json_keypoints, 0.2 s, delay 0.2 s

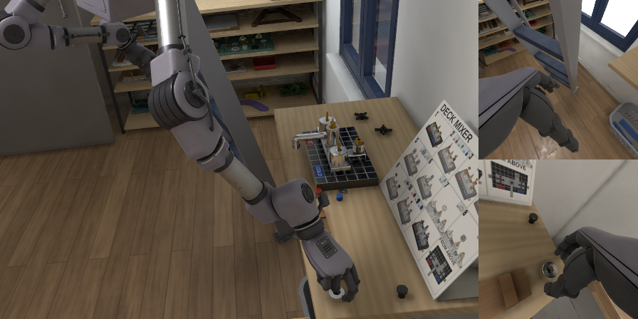R 69 -688 41, 0 0 -100, 6 -100 0, 56, tips 15 11 124, 24 83 125, 5 82 126, -11 40 66, -27 38 59. L 158 250 219, 9 -53 -84, -70 -63 33, 96, tips 15 12 123, 26 -105 124, 5 -106 125, -16 -106 122, -40 -102 103. Base. Camera -456 -1182 867, 44 70 -56, 80 -59 -10
{"right": {"points": [69.2, -688.7, 160.8, 66.7, -650.1, 40.9, 71.4, -726.3, 40.6], "thumb": [15.3, 11.1, 124.3], "index": [23.7, 82.6, 125.4], "middle": [5.0, 82.4, 125.5], "ring": [-11.3, 40.0, 65.8], "little": [-27.1, 37.8, 59.3]}, "left": {"points": [147.4, 314.0, 319.8, 117.4, 213.4, 237.7, 199.0, 286.7, 199.9], "thumb": [15.0, 12.0, 123.1], "index": [25.9, -105.4, 124.4], "middle": [5.0, -106.2, 125.3], "ring": [-16.1, -106.3, 121.7], "little": [-39.7, -102.0, 103.2]}, "base": [0.0, 0.0, 0.000]}

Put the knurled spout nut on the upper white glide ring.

{"right": {"points": [70.1, -689.4, 155.9, 67.1, -651.6, 36.0, 72.0, -727.1, 35.9], "thumb": [15.4, 12.6, 124.3], "index": [23.8, 81.0, 125.4], "middle": [5.0, 80.9, 125.5], "ring": [-11.4, 39.9, 65.7], "little": [-27.2, 37.7, 58.6]}, "base": [0.1, -0.1, 0.000]}
